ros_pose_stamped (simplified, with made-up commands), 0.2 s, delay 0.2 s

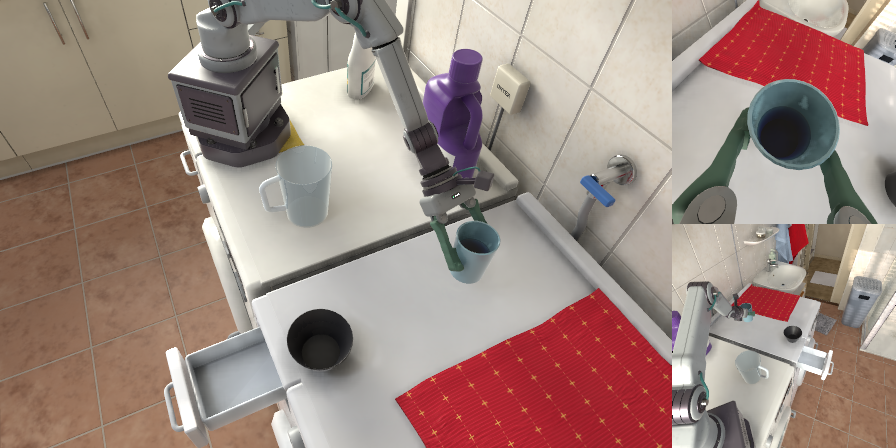R 592 -251 1012, 62 -44 -65, -58 -82 0, 66. Camera 546 -788 1687, -22 59 -78, 94 35 0
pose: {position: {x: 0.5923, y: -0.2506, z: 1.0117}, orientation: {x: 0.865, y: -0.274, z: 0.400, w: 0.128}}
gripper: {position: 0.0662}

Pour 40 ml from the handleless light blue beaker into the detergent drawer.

pose: {position: {x: 0.5256, y: -0.3024, z: 1.0313}, orientation: {x: 0.843, y: -0.336, z: 0.390, w: 0.156}}
gripper: {position: 0.0561}
